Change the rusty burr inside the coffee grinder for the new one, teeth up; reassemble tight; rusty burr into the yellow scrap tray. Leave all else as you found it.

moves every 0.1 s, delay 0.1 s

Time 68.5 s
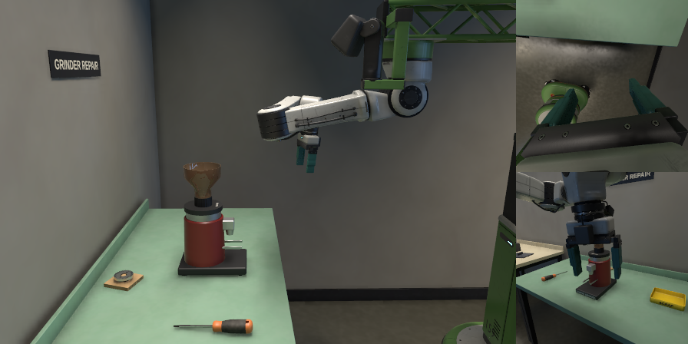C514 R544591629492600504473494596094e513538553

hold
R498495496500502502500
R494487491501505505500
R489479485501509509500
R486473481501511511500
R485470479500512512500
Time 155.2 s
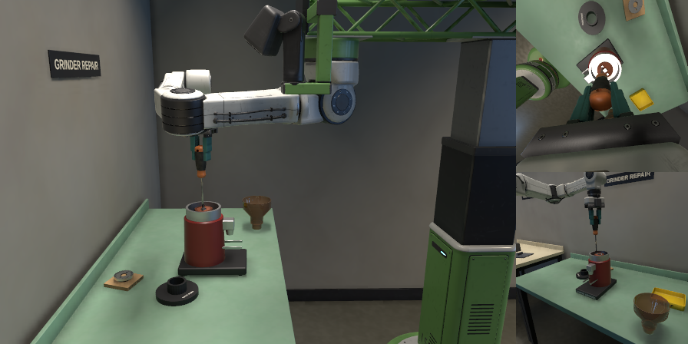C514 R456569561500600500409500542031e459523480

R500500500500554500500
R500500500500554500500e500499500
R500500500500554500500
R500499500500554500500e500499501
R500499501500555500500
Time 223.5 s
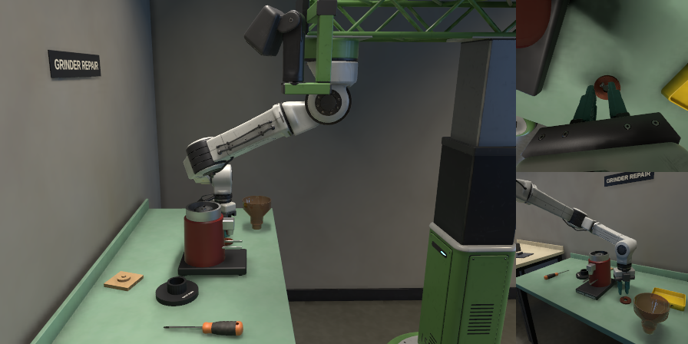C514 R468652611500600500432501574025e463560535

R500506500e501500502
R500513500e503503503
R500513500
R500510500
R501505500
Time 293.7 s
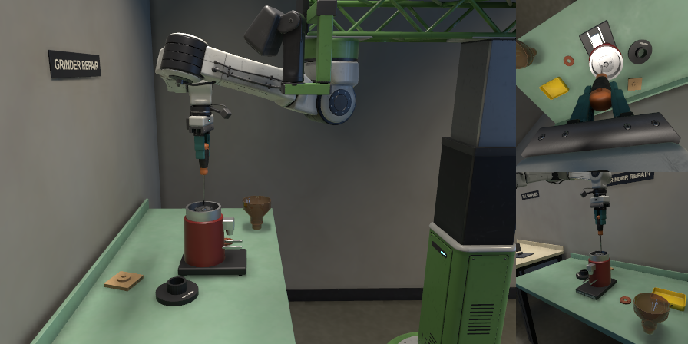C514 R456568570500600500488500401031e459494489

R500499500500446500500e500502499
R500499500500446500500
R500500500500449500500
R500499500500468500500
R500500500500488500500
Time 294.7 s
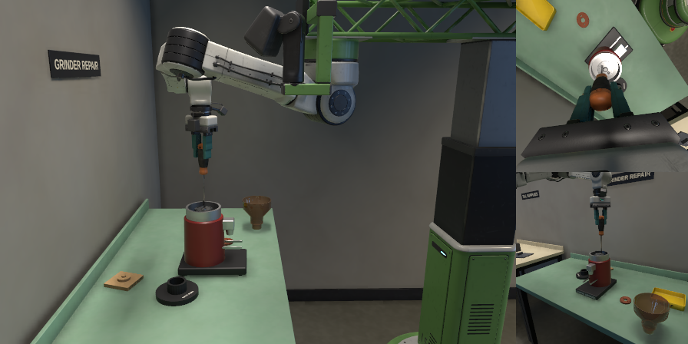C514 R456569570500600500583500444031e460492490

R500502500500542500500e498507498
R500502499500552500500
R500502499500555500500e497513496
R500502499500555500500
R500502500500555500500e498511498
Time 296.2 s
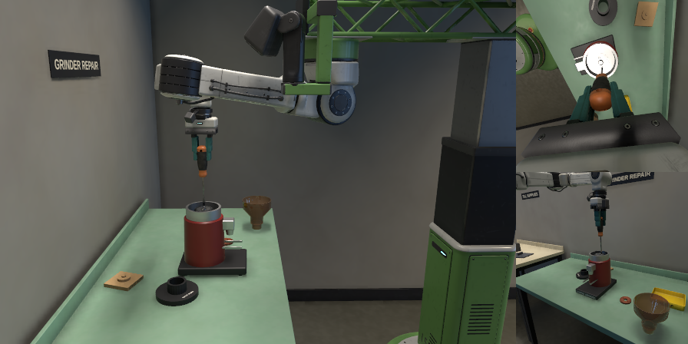C514 R456570570500600500402500518031e457506488

R500502499501555500500e500507498
R500503499500555500500
R500503500500555500500
R500502500500555500500e499508501
R500503500500555500500
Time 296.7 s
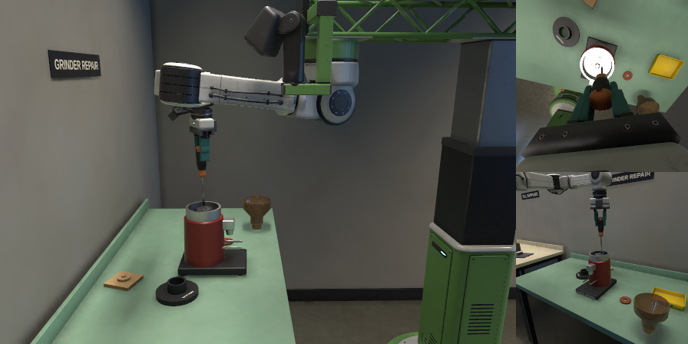C514 R456570570500600500453500588031e457510487

R500503500500554500500e500504500
R500503500500555500500
R500502500500551500500e499506501
R500497500500532500500
R500493500500509500500
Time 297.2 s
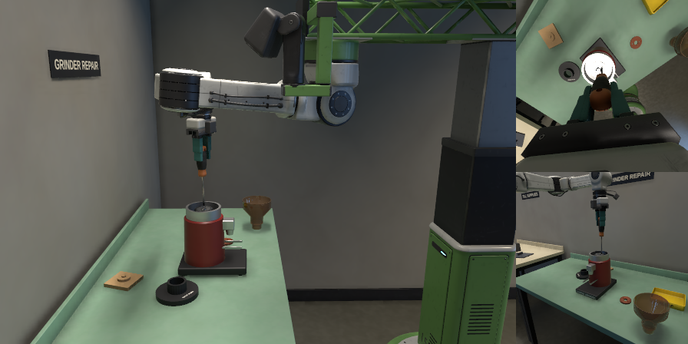C514 R456570570500600500556500583031e456512487

R500493500500480500500e501493500
R500496500500458500500e501493500
R500498500500448500500e501493500
R500499499500446500500
R500500499500446500500e501493500
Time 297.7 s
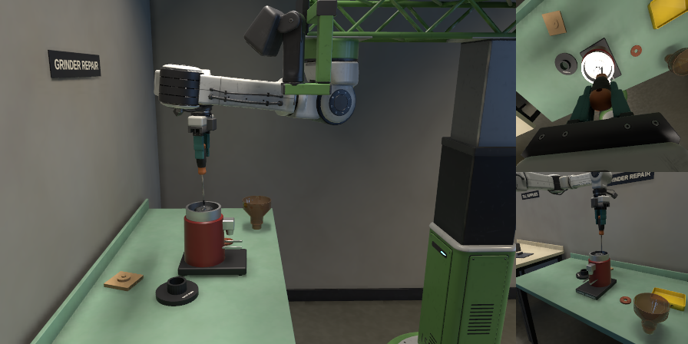C514 R456568570500600500519500598031e457509487

R501500500500446500500
R501499500500446500500e501492501
R501499500500446500500
R500499500500446500500e501493501
R500500500500446500500e501492502
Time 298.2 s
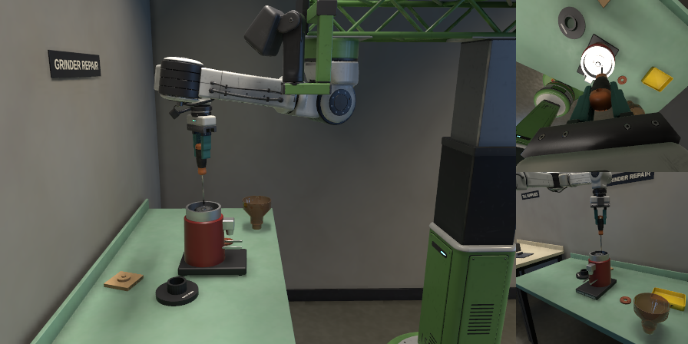C514 R456568570500600500427500568031e457506487

R501500500500446500500e502489500
R501499500500446500500
R500499500500446500500e501492502
R500499500500446500500
R501500500500446500500e502489501
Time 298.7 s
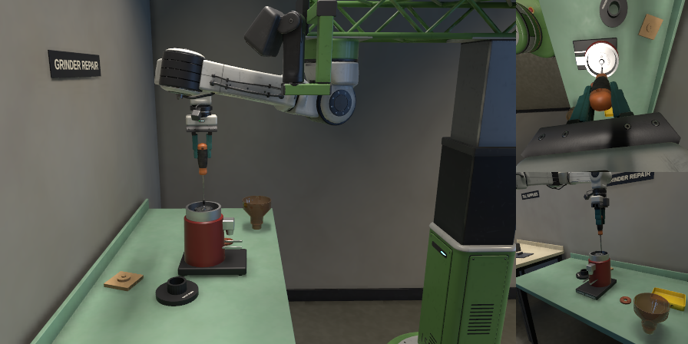C514 R456568570500600500403500475031e458501488

R501500500500446500500
R500499500500446500500e502490503
R500499501500446500500e502489502
R500500500500446500500
R500500500500446500500e503488502
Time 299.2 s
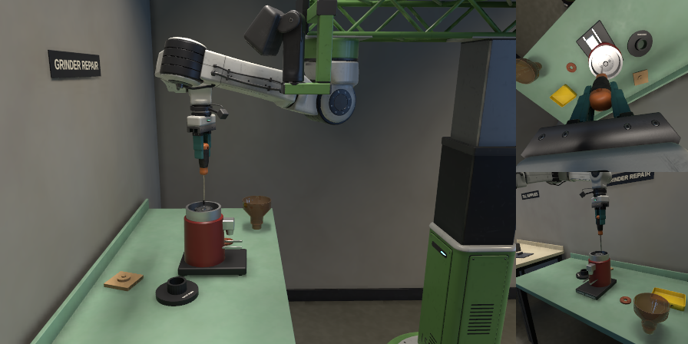C514 R456568570500600500468500405031e459496489

R500499500500446500500
R500499501500446500500
R500500501500446500500e500500500
R500500500500449500500
R500504500500468500500
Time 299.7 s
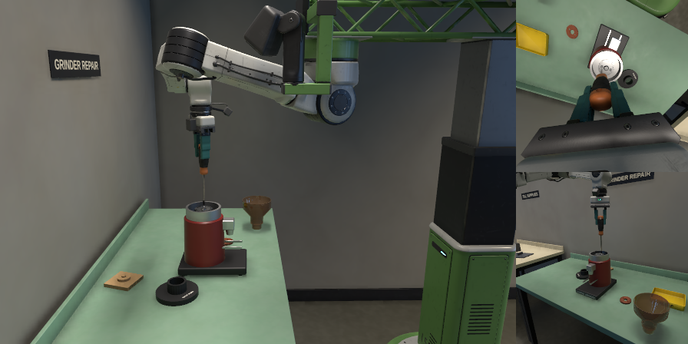C514 R456568570500600500555499416031e460492490

R501508500500492501500
R501507500500520501500
R500502499500541500500
R500502499500551499500e497513496
R500502499500554500500
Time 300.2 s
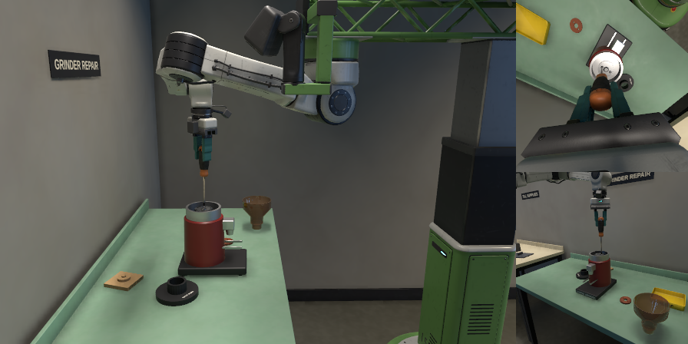C514 R456570570500600500562500421031e459495489

R500502500500554500500e498511498
R500502500500554499500
R500502499500554500500e498512499
R500502499500554500500e498510499
R500502499500554500500
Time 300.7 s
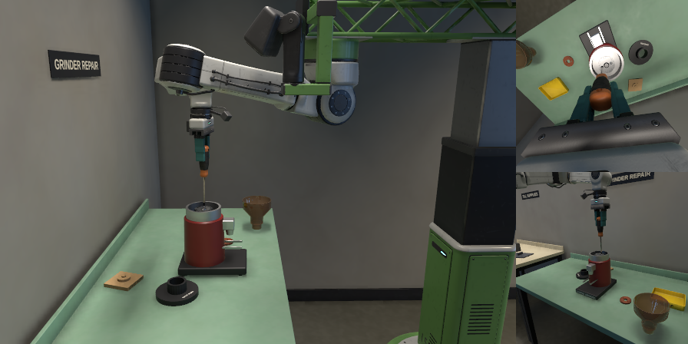C514 R456570570500600500469500405031e458500488

R500502500500554500500e499508498
R500502500500554500500
R499502500500550500500
R499502500500532499500e499506499
R500502499500513500500
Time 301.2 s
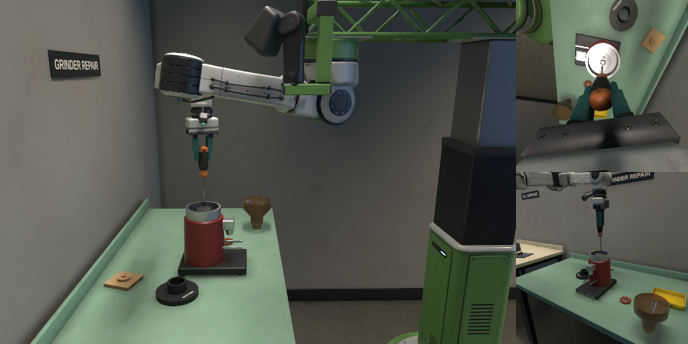C514 R456570570500600500404500471031e457505488

hold
R500502500500501500500
hold
R500502500500503500500
R500502500500516500500
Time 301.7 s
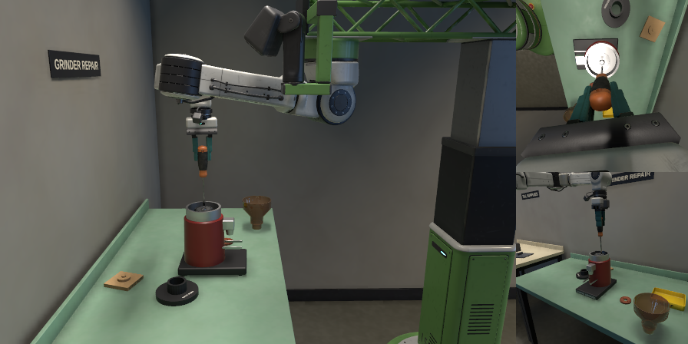C514 R456570570500600500402500481031e457505488

R500502500500530500500
R500502500500537500500e499506500
R500502499500539500500
R500502499500539500500e500504497
R500502499500537500500
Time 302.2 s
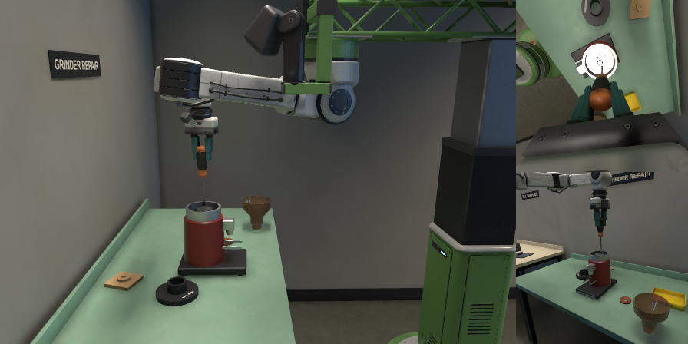C514 R456570570500600500405500530031e457507488

R500502500500524500500
R500502500500510500500
R500502500500504500500
hold
hold
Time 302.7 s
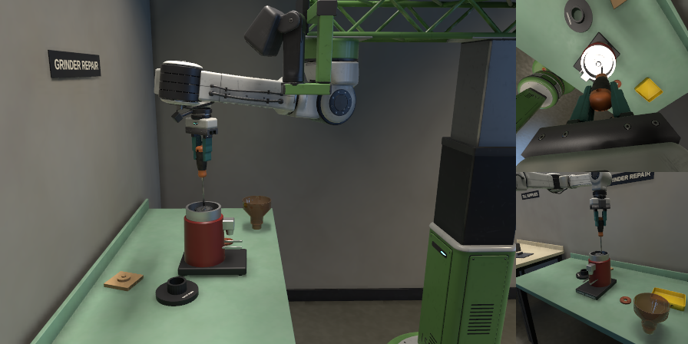C514 R456570570500600500420500559031e457508487

R500502500500496500500
R500501500500491500500
R500500500500493500500
R500497500
R501494500
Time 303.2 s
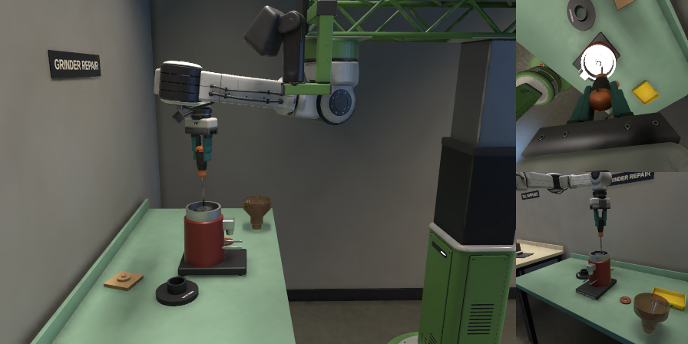C514 R456570570500600500415500553031e457508487

R501491500
R500493500e501493500
hold
hold
hold
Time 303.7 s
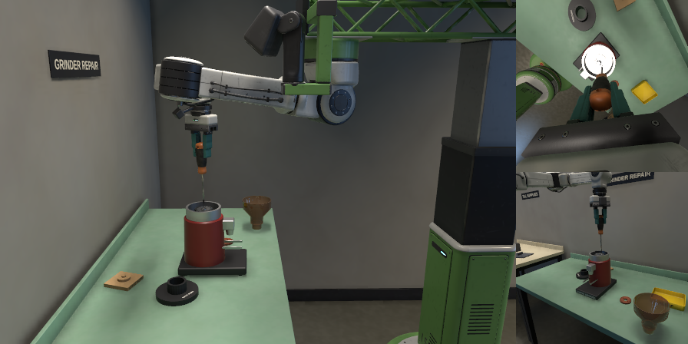C514 R456568570500600500415500553031e457506487

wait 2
Re499507499
Re498516499
Re497523502
R501497497500499500500
R502490491e503502492
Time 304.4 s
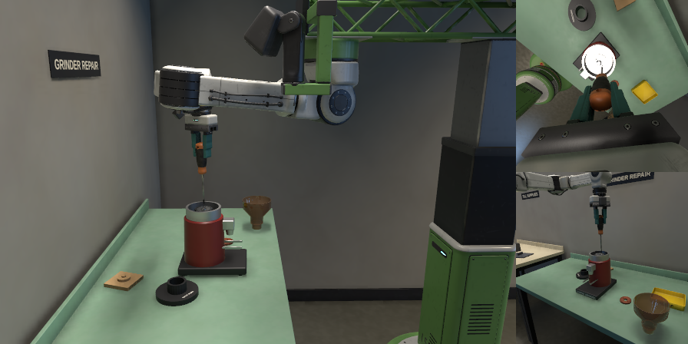C514 R456568570500600500415500553031e456512487

R503487481500493500500e507496482
R504490467499479500500
R506497455500467500500
R508505448500459500500
R507513446500459501500
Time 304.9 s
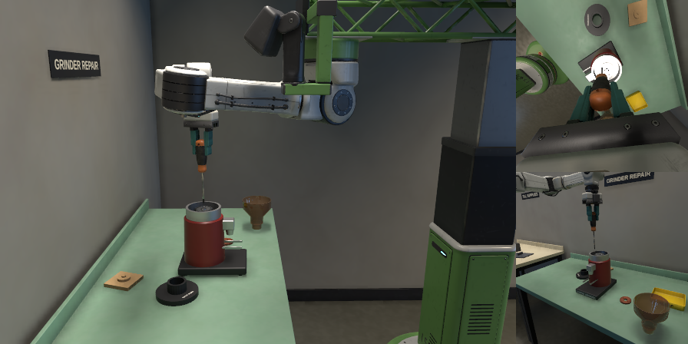C514 R458564556500600500404500527031e462512474

R506521447501464505500e534531449
R505528449502469509500e540551451
R504532452503470510500
R504534454504470509500
R504536454505471509500
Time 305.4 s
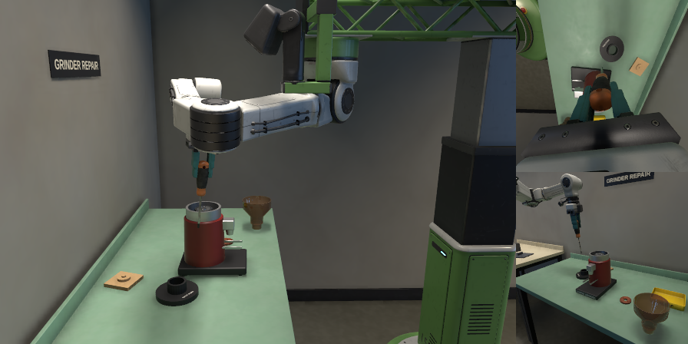C514 R461576528488599502408490461031e482529447

R504535454506472510500
R505534454507472509500e574532470
R505534454509471509500e580532478
R504534454510472509500
R504534454510473509500
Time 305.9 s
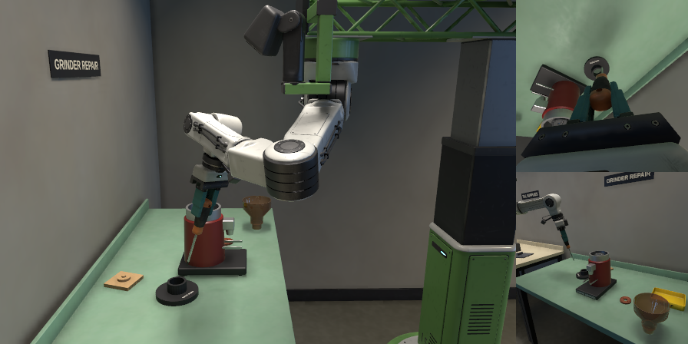C514 R463595504470595503444485418031e520546430

R504534455511473509500
R504533461511476508500e576534519
R504532468509482506500e558528522
R503531478506489503500
R502529487502495501500
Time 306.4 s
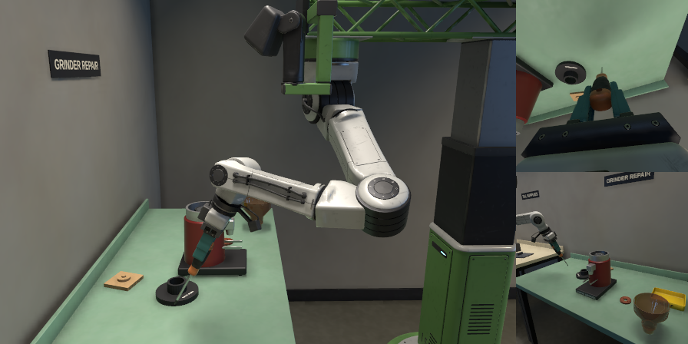C514 R465612483455589504484497401031e561564435

R501524493
R501518497
R503512499
R507508500500500499500
R512508500500500498500
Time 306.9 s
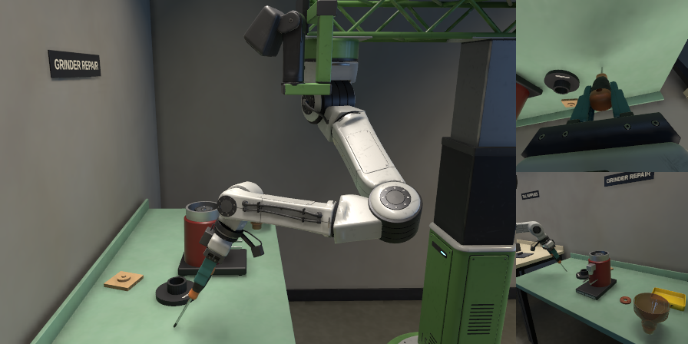C514 R466626478454588504491500400031e567568439

R518513499500500495500
R521516498500500492500
R522519498500500491500
R522521498499500490500
R522524498499500489500
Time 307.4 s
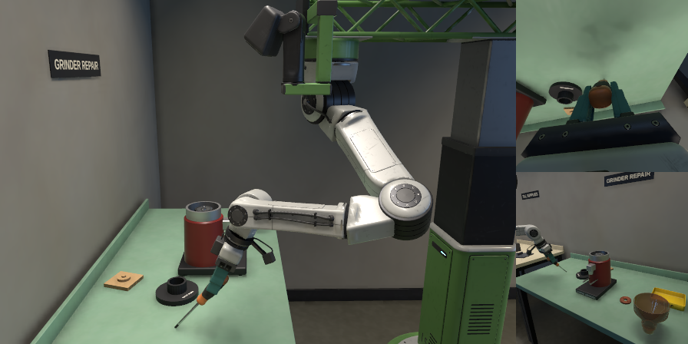C514 R474632477458591504492500400032e573567440

R521526498499500489500
R519527498499500488500
R516527499499500487500
R513526499499500487500
R511526499498500487500
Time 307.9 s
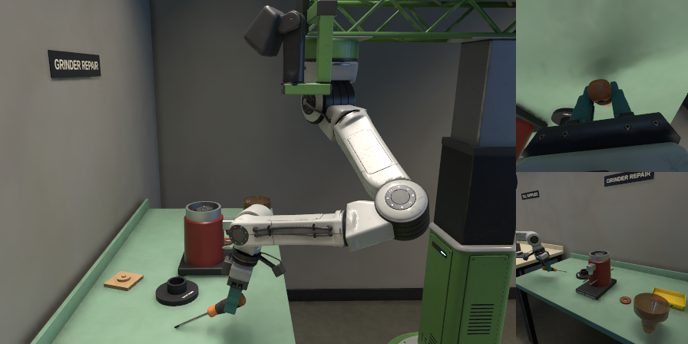C514 R483644476474597502491500400032e570567440

R509524499498500487500
R507522500499500488500
R505520500499500490500
R503515500499500493524
R501507500
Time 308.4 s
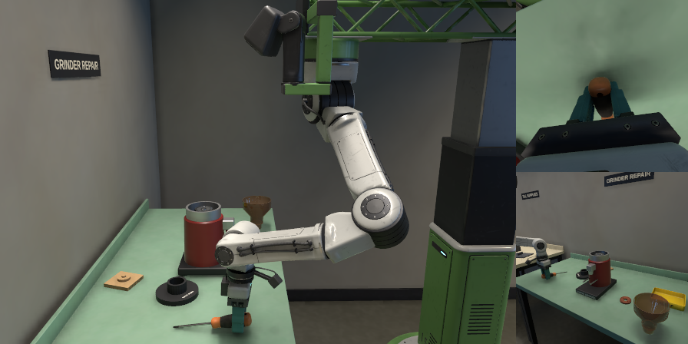C514 R488657476495600500491500400032e560572440

hold
hold
hold
hold
hold
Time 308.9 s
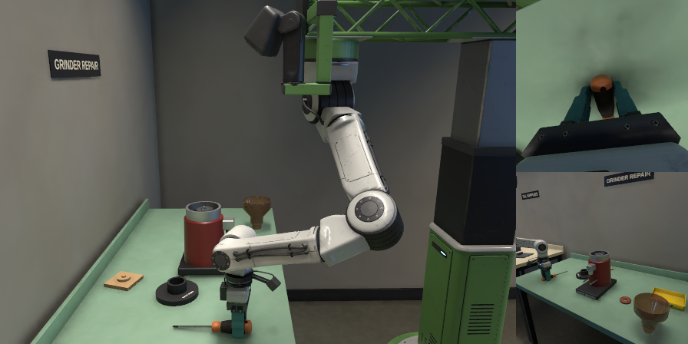C514 R489660476500600500491500400049e558573440

hold
hold
hold
R500490500
R500479501
R496469503
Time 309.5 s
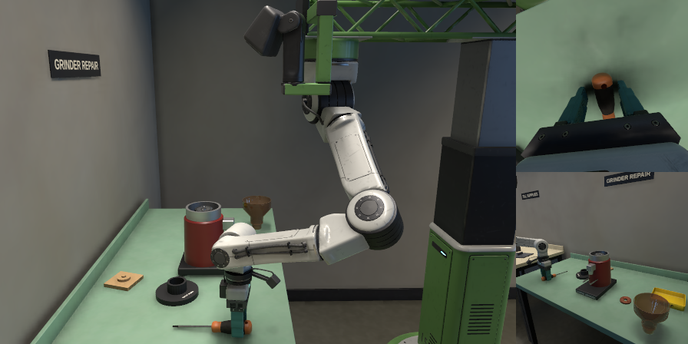C514 R489657476500600499492499400056e558572439

R490465509501500500516
R480470519500499500500
R471479529500498500500
R464490534500497500500
R462497535500497500500
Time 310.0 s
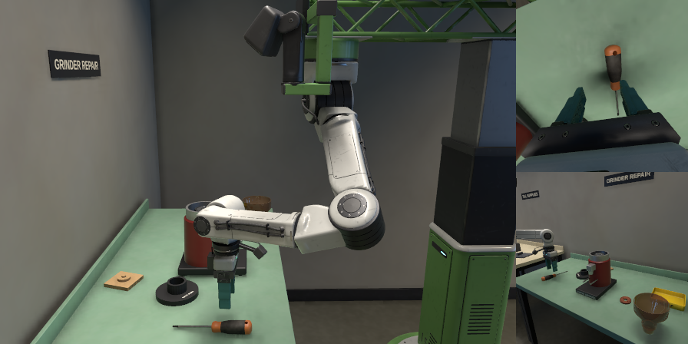C514 R481643484500600500493500400063e549571438

R462500536500497500500
R462500536500497500500
R462500536500497500500
R463500536500497500500
R466501533500497501500
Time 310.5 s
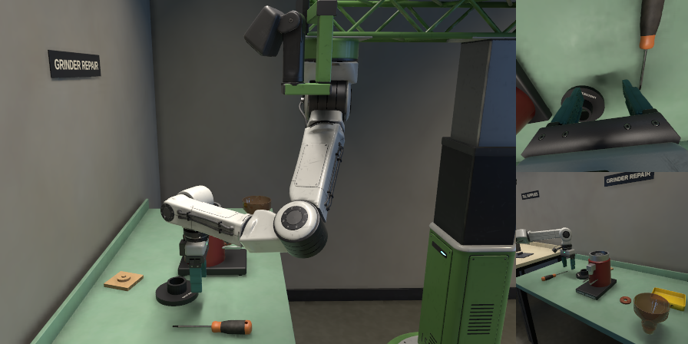C514 R458642505501600500499500400072e523581449

R469502529500498501500
R474503524500498501500
R478505520
R483506515500499501500
R488507511
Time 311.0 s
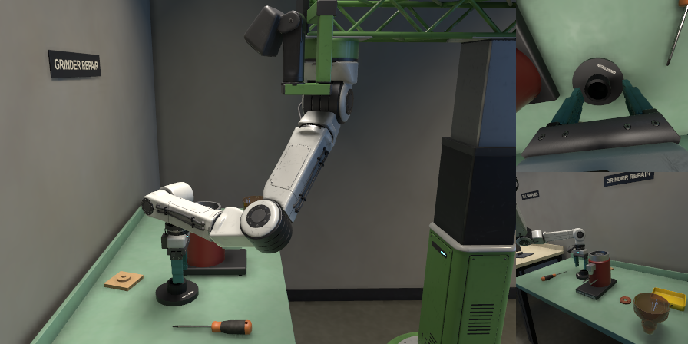C514 R444644518500600500503500400072e505584461

hold
R499501501
hold
hold
R499510500
R499520499
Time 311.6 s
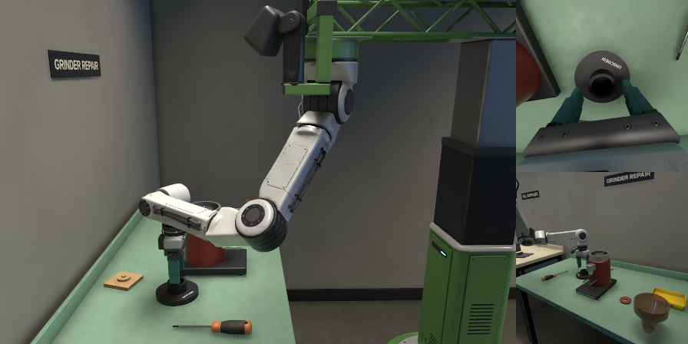C514 R441646520500600500503500400072e502585464

R500522500500499500500
R501517500
R500510500
hold
hold
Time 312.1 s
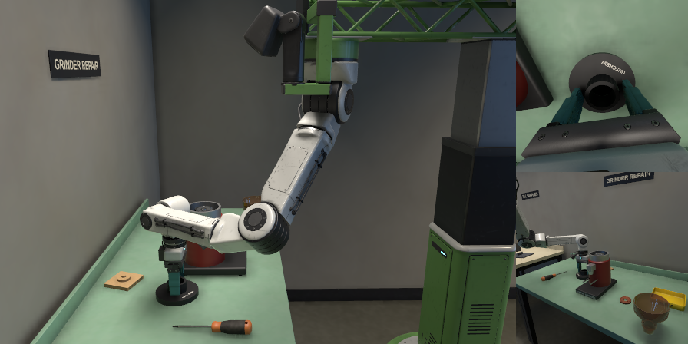C514 R441655520500600500504500400072e504588466

R500499500500500500460
R500499500500500500460
R500499500500500500460
R500500500500500500460
R500500500500500500460
R501500500500500500460
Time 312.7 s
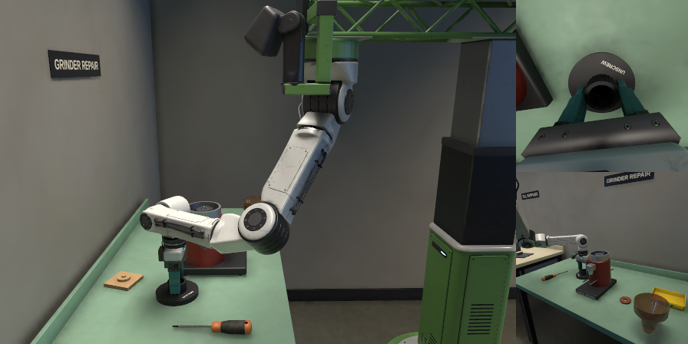C514 R441655520500600500504500400057e504587466

R501500500500500500490
R500500500500500500490
R500500500500500500490
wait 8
R500501501
hold
hold
R500492500
R500482500e496493494
R500471500e494489491
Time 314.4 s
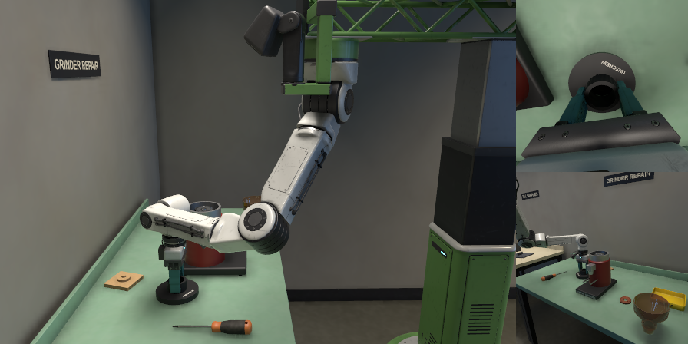C514 R441653520500600500504500400055e504587466

R500462501
R501454503500496500500
R501449504500491500500
R501447505500488500500e484481493
R501446505500486500500e476467486
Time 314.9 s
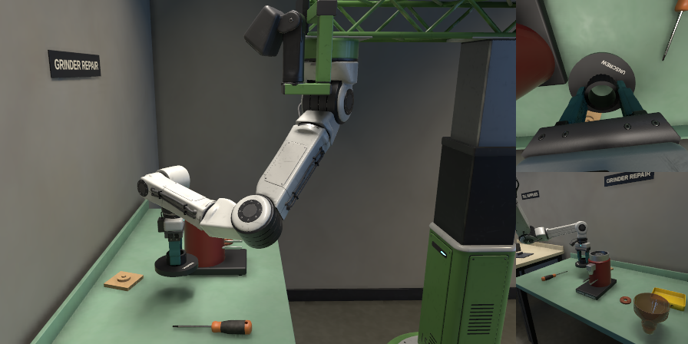C514 R442630521500600500513500401054e500582463

R502446505500486500500e471456483
R503447506500486499500e471451484
R504448511501486500500e471447489
R505453519501486500500e470447496
R510468532500486500500e469459509
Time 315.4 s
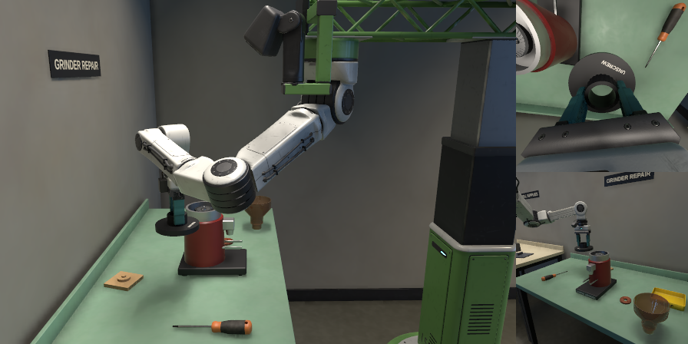C514 R443602526499600500538500408054e486559455

R514483544500486500500e468471522
R517494550500486500500e470487531
R517499550500486500500e474500537
R515502547500487500500e479508537
R514502542501488500500e483508536
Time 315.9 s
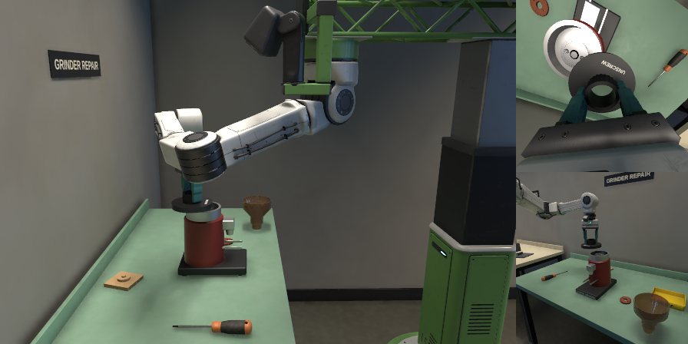C514 R451596550500600499560500420054e469547468

R512503536501490500500e487507531
R509505529500492500500
R506508519500493500500
R504510510500495500500
R502507504
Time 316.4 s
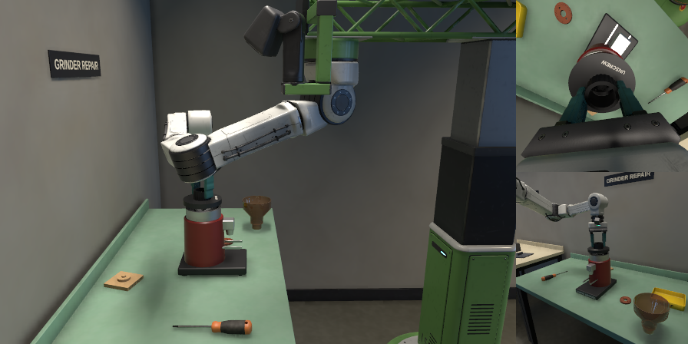C514 R456599565500600500573500431054e463551483

hold
hold
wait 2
R501500499502500502500
R502502498503500503500
R502503498503500502500
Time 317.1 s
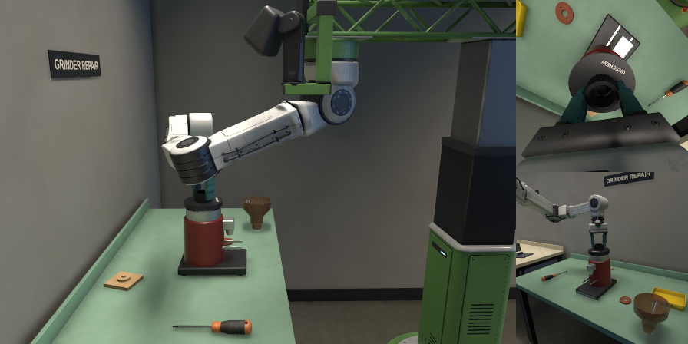C514 R456601566499600501573501432054e464552483

R500503499
R499502501
R498500502
R498500502499500499500
R499501501498500498500
